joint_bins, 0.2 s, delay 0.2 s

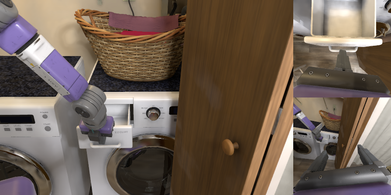R joints 9 21 -3 143 95 54 -11, 376 -32 1184, 39 88 -27, 89 -28 35, 94. L joints 81 68 33 94 46 -38 106, 315 581 797, 18 39 -90, 87 -50 -4, 0. Torso joints 374. Camera 192 -63 1311, 36 80 -48, 92 -40 1

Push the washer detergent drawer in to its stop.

128 128 128 128 128 128 128 255 127 131 128 116 127 133 126 0 128
